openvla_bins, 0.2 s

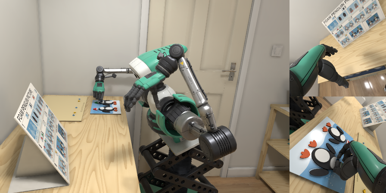R -298 38 1653, -6 96 29, 14 29 -95, 0, tips 18 37 106, 18 59 108, 6 44 69, -10 41 61, -21 40 55. L -7 35 868, -8 95 29, 95 -2 32, 96, tips 15 12 123, 21 -106 124, 4 -106 125, -13 -107 122, -28 -104 102. Base. Camera 561, 7 -95 -29

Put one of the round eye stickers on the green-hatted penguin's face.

128 131 129 128 128 128 0 128 128 128 128 128 128 128 128 128 128 128 128 128 128 128 128 128 128 128 128 128 255 128 128 128 128 128 128 128 128 128 128 128 128 128 128 128 128 128 128
